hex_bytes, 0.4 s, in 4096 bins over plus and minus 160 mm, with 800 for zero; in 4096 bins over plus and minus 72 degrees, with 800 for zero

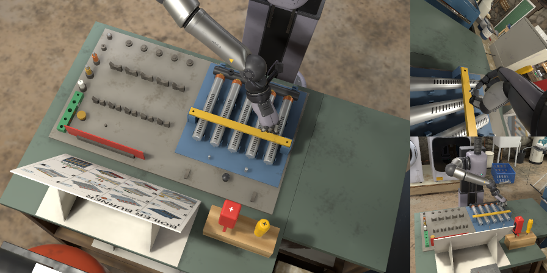R 208 1237 556, 3 100 1, 43 0 -90, 0, tips 15 31 91, 15 47 92, 5 38 53, -8 36 47. Base. Camera 1344, 2 92 39, 100 -3 0

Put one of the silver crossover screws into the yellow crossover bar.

8E997D85B800800800FFF800800800800800800800800800800800800800800800
